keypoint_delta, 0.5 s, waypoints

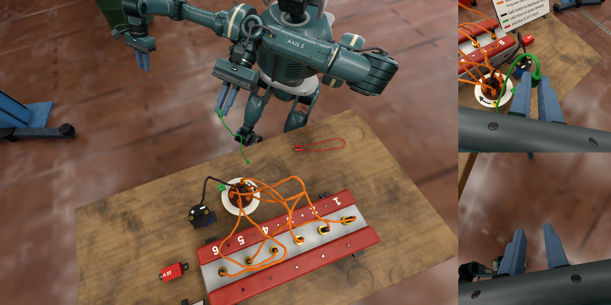R -389 612 690, -19 92 -33, -86 1 51, 23. L -53 474 355, -42 57 -70, -86 -1 51, 10. Base. Camera 1711, -6 90 43, 100 7 0

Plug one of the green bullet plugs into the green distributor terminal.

R500500500 L472502495504496494486495504 B500500500
